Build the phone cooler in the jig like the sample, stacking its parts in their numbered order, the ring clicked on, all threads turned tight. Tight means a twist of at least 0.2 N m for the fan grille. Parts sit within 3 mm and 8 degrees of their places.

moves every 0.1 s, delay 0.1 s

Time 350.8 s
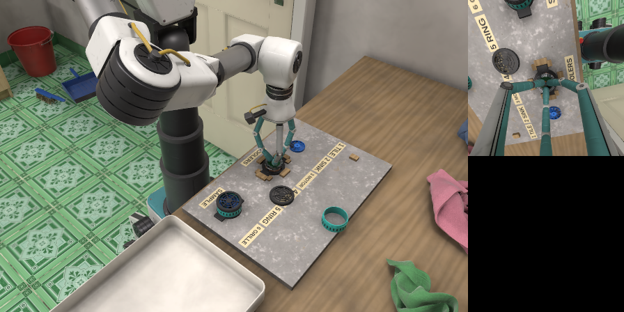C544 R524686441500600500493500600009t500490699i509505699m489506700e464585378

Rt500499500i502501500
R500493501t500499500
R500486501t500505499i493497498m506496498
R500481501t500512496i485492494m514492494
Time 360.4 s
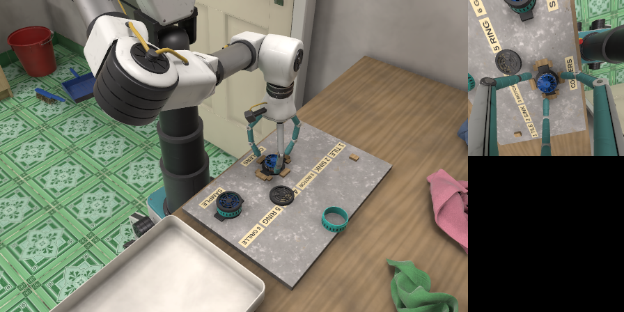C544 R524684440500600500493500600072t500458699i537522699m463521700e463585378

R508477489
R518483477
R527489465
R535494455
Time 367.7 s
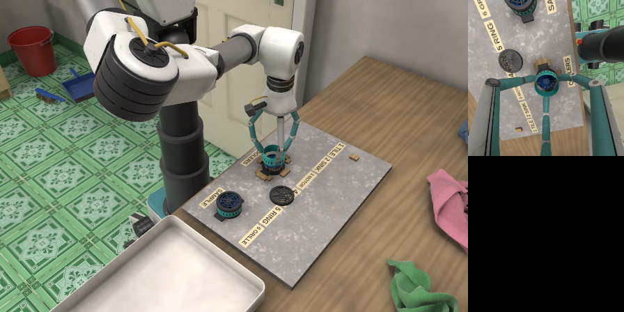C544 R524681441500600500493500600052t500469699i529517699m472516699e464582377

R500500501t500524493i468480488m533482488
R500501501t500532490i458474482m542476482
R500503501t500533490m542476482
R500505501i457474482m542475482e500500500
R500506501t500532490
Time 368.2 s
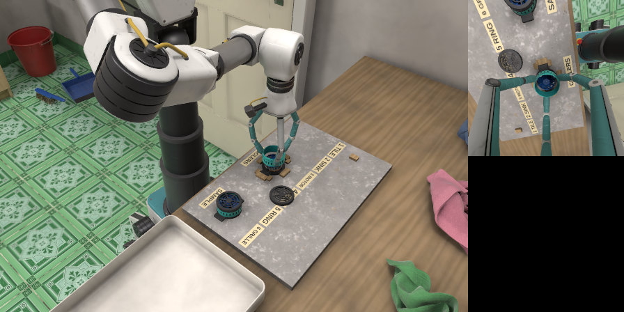C544 R524681441500600500493500600051t500470698i529517699m473517699e464583377

R500507501
R500507502
R500507502
R500506502
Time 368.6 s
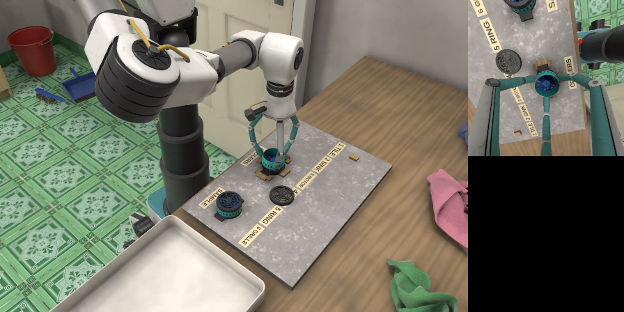C544 R524684441500600500493500600051t500470698i529517699m473517699e464584378

R501507501
R501507501
R500507501
R500505501i456475481m541474482
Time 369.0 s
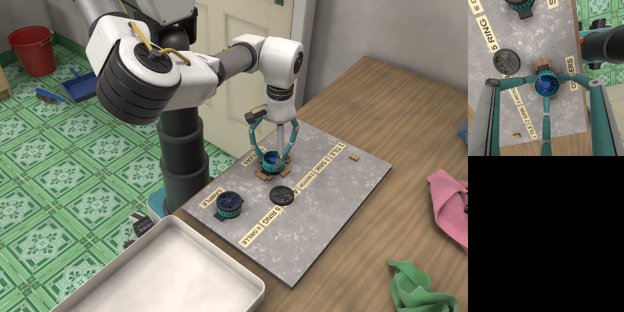C544 R524687441500600500493500600051t500470698i529517699m473517699e464585378

hold
hold
R500499501
hold
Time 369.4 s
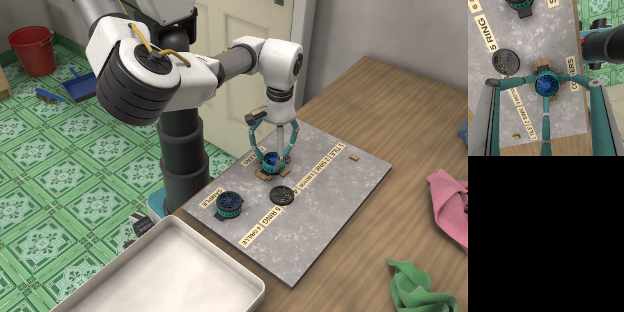C544 R524687441500600500492500600051t500470698i529517699m473516699e464585378

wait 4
R500500502
R500503502
R500505502i458474482m543475481
R500507502
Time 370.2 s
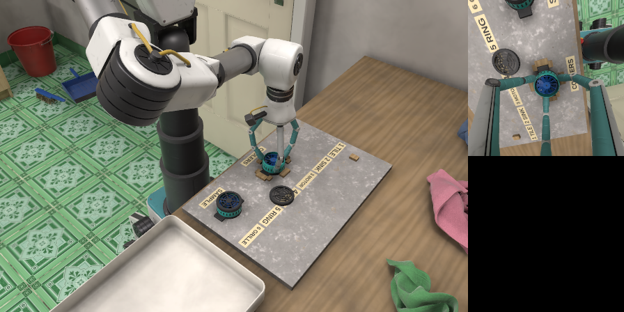C544 R524687441500600500493500600051t500469698i529517699m473516699e464586378

R499509501
R499511501
R499511501m542476482
Rt500533489i457476483
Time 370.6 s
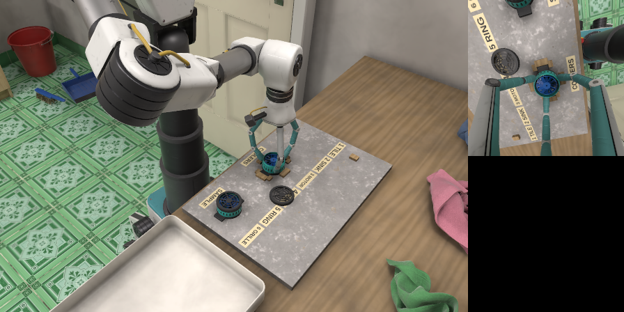C544 R524688441501600500493500600051t500469698i529516698m474516698e464586379

R499510501
hold
R500500501
hold
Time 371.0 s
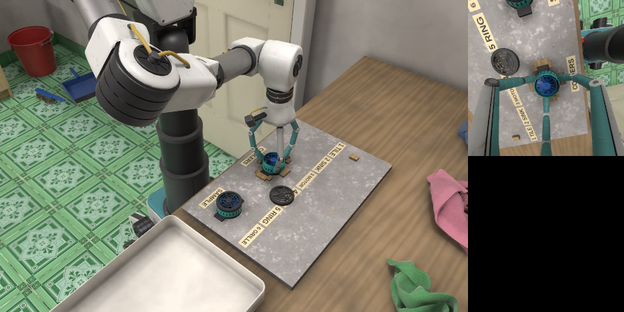C544 R524688441501600500492500600051t500470698i529517698m474516698e464586379

hold
hold
hold
hold
R500499501
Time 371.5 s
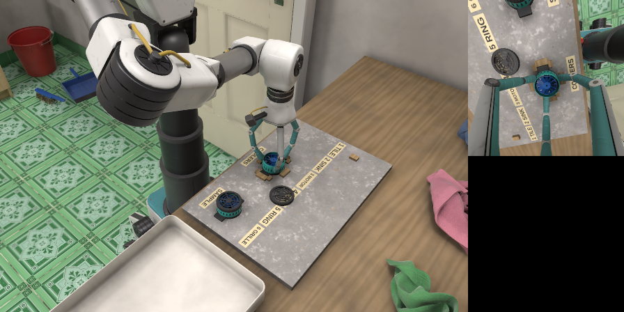C544 R524688441500600500493500600051t500470698i529517699m473516699e464586379

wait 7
Rt500528492i463478486m536478486
R500500501t500512497i484491496m516490496
R499501501t500499500i500500501m500500501
Rt500499500i501500500m499501500
Rt500499500i501500500m499501500
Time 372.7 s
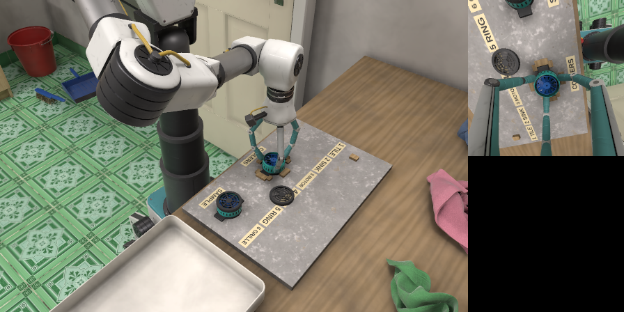C544 R524687441500600500493500600054t500468698i530518699m472517700e464586378

Rt500498500i501501500m499501500
R500501502t500496500i503502500m497502500
R500500502t500491501i507504500m492504500
Ri506503500
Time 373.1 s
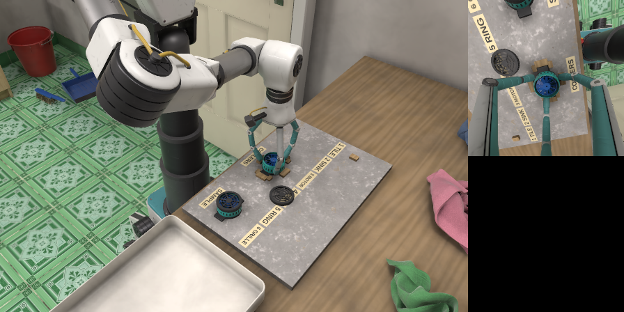C544 R524688441500600500493500600061t500464698i533519699m469519699e464586378

Rt500495501m495502500
Rt500498501
R500498501
R500495501
R500488501
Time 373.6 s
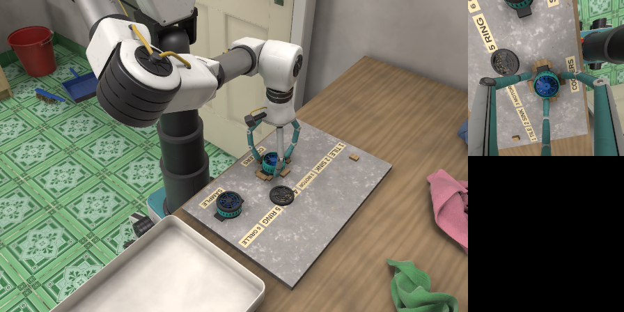C544 R524688441500600500493500600074t500457700i537522699m463522699e464586378

R500479501
R501475498500494500500
R502474493500486500500
R503478480500476500500
